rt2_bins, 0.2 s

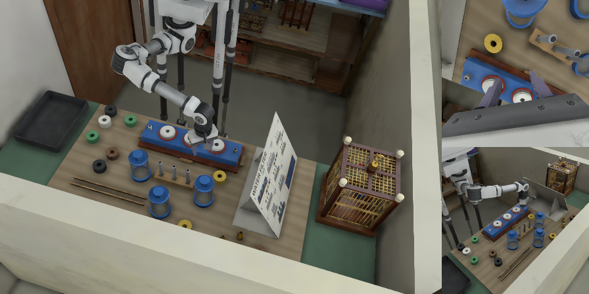R 660 246 166, -1 1 -100, 65 -76 -1, 59. Base. Camera 1562 504 1446, -59 -12 -80, -29 96 7

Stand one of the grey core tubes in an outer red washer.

0 163 117 135 128 128 128 171 128 128 128
